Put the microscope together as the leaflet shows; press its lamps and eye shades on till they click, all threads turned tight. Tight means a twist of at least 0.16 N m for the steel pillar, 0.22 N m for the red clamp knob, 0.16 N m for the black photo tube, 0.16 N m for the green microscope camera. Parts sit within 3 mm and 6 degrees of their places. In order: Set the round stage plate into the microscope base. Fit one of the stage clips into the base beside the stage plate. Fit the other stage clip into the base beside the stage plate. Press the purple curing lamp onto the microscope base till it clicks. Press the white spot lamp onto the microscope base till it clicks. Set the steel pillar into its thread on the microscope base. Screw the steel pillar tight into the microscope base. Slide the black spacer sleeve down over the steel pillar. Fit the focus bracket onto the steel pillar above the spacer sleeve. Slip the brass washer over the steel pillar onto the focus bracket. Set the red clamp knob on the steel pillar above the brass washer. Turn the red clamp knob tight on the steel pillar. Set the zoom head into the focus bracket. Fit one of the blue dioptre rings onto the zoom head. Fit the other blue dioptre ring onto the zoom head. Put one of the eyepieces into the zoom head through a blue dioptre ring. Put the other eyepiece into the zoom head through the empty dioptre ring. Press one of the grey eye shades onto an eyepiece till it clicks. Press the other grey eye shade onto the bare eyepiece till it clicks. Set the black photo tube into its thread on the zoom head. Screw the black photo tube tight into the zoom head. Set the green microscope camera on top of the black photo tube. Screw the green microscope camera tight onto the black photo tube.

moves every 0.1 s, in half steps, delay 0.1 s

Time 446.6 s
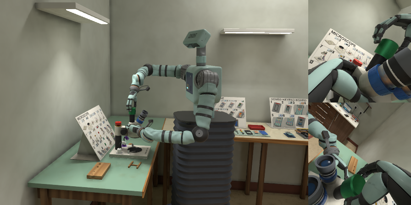C510 R467587657500600502477502403054t513506605i520572605m505572605e490530749 L472613650499513599599513500072t512504605i519418606m505421607e566606589

R503496499498390499500
R503496499497390496500
R503496499499390497500t500504500i500495500m500495500
R505496498499390497500
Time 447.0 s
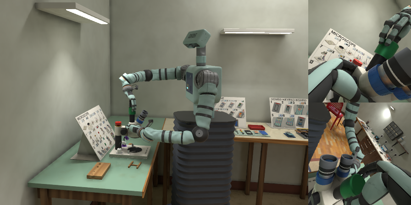C510 R467586657499600501557501418052t513506605i520571605m505571605e489540737 L472613650499513599599513500072t512504605i519418606m505421607e566606589

R505496498499416497500t500504500m500495500
R504496500500460500500t500504500i500495500m500495500
Rt500504500i500495500m500495500 Lt498470501i501512502
Rt499504500i500495500m500495500
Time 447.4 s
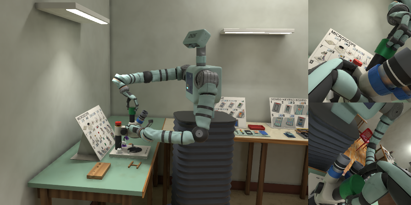C510 R468586656500600500583500445042t513510605i520565606m505565606e489540726 L472613650499513599599513500072t512504605i520418606m505421607e566606589

Rt500507499i500497499m500496499
Rt501522495i499490498m500490496
R502498501500506500500t503536489i498483496m500483494
R502498501500546500500t504539486i498481495m499481493
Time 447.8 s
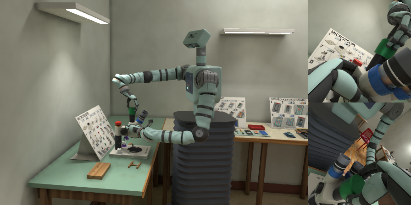C510 R468586656500600501582500443039t513513604i520564605m505564605e489540726 L472614650499513599599512500072t512504605i520418606m505421607e566606589

R501496503499588502500t504540485i498479494m499479492
R500496504499606502500
R500498504499610502500
R501498503497610501500
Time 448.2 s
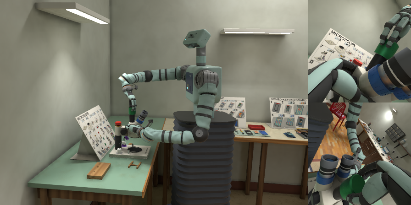C510 R467586657499600502522502402038t513513604i521564605m505564605e489538744 L472613650499513599599512500072t512504605i520417606m505421607e566606589

R501498503497606501500
R501498503498602499500e502452514
R503498504498602499500
R504498502499604502500
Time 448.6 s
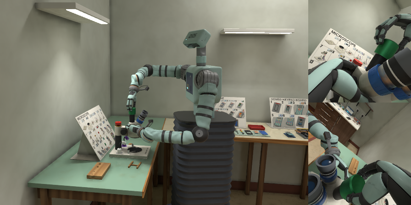C510 R467586657501600501445501416038t513514604i521564605m505564605e490528748 L472614650499513599599512500072t512504605i520417606m505421607e566606589

R502498501501608503500
R502498501501610503500 Lt499471501
R502498501501610503500t504535488i497481495m500481493
R502498501502612501500t501517497i499491499m500491498
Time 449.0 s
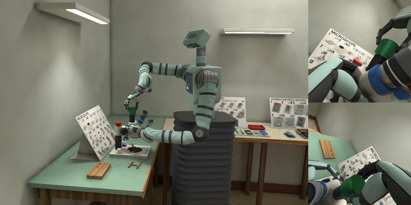C510 R468587657501600499401501484038t513513605i520564605m505564605e488521733 L472614650499513599599512500072t512504605i520417606m505421607e566606589

R502496501502610501500t500499500i500501500m500500501
R504496502503576504500m500501500
Rt501499500i500502500m500502500
R503496504502500501500t501499500i500502500m500502499
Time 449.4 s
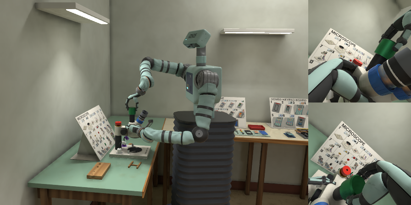C510 R467586657500600500408500538043t512510605i521566605m505566605e491515718 L472614650499513599599512499072t512504605i520418606m505421607e566606589

R503496504500492500500t501497500i500504500m500503500
R501498503500484500500t500492499i500508500m500508500
R501498503502474501500t500495500m500506500
R502496501500468500500t500498500i499503500m501503500
